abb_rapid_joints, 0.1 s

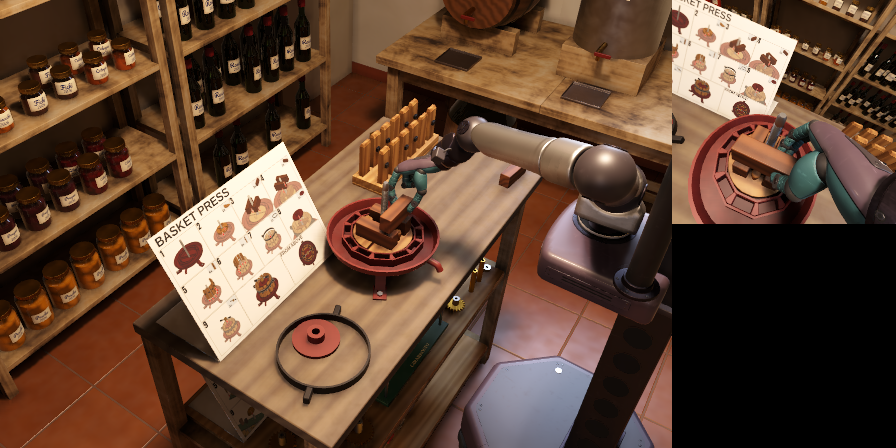R joints -94 54 -91 124 99 50 -42, 456 227 157, 0 31 -95, 100 3 1, 24, tips 16 27 124, 23 66 125, 7 66 125, -10 43 56, -22 42 51. Torso joints 696. Base. Camera -141 1279 1119, 46 -61 -65, -80 -60 0
MoveAbsJ [-93.9,53.9,-91.1,123.5,98.9,49.5,-41.6], vmax, fine, tool0;
g_MoveTo 24.2;
Set_thumb [16.0,26.5,124.0];
Set_index [23.5,65.7,125.3];
Set_middle [6.8,65.7,125.1];
Set_ring [-9.8,43.1,56.2];
Set_little [-21.8,42.2,50.8];
Set_torso [696.4];
Set_base [0.0,0.0,0.0];

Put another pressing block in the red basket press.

MoveAbsJ [-93.4,54.6,-89.6,124.1,101.5,48.8,-43.5], vmax, fine, tool0;
g_MoveTo 9.2;
Set_thumb [19.1,54.6,114.0];
Set_index [21.6,50.9,120.4];
Set_middle [5.5,52.3,119.1];
Set_ring [-9.9,43.3,56.1];
Set_little [-21.5,42.2,50.7];
Set_base [-0.1,0.1,0.0];
